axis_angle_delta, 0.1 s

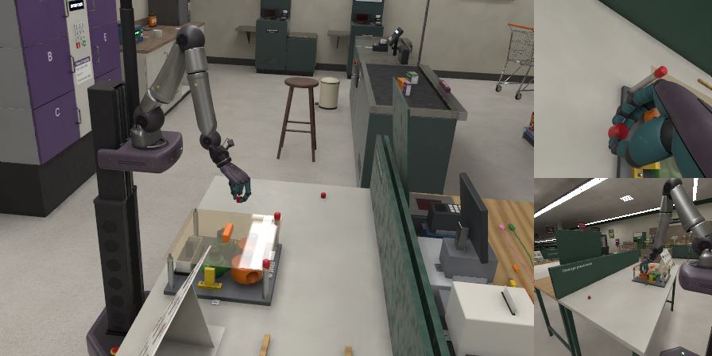R 432 -119 143, 0 0 -100, 95 -31 0, 14, tips 15 32 124, 23 61 125, 6 61 125, -10 42 56, -22 42 51. Base. Camera 721 -1766 964, -10 91 -40, 99 13 4

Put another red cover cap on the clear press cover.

position: -5.1 -4.1 1.8; rotation: 0.00 0.01 1.00 8.5; gripper: 0.0; thumb: 0.1 1.7 -0.5; index: -0.1 -0.7 -0.2; middle: 0.0 -0.8 -0.3; ring: 0.0 0.0 0.0; little: 0.1 -0.1 0.1
base: 0.0 0.0 0.0
